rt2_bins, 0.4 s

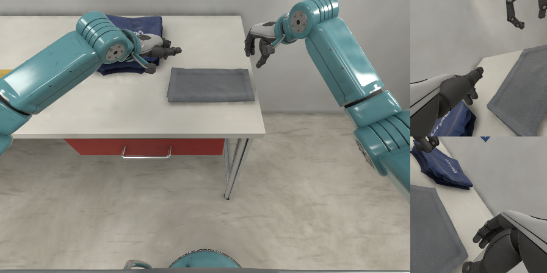R 698 -152 934, 18 2 -98, 89 42 17, 37, tips 15 21 124, 21 73 126, 4 73 126. L 657 138 928, 23 -3 -97, -91 34 -23, 0, tips 65 -95 80, 23 -81 105, 4 -84 111. Base. Head 0 56. Camera 160 0 1298, 56 0 -83, 0 -100 0

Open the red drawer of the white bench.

0 130 127 130 129 127 136 150 128 127 128 128 129 128 128 129 128 107 136 125 123 120 133 255 128 128 128 128 128 128 128 128 128 128 128 128 128 128
